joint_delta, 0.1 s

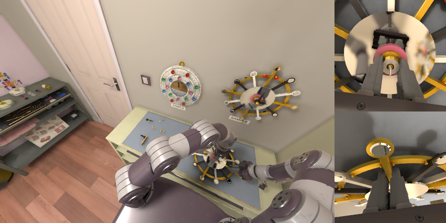R joints 29 32 47 85 59 41 -155, 411 -238 848, 17 55 -82, -95 30 1, 8. L joints -40 50 26 60 0 45 -47, 445 -132 869, 0 0 -100, 100 5 0, 26. Torso joints 730. Base. Camera 17 31 1609, 64 29 -71, 41 -91 0

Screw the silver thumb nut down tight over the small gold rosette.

R500500500500500501500492 L501501500501500499209474 B500500500
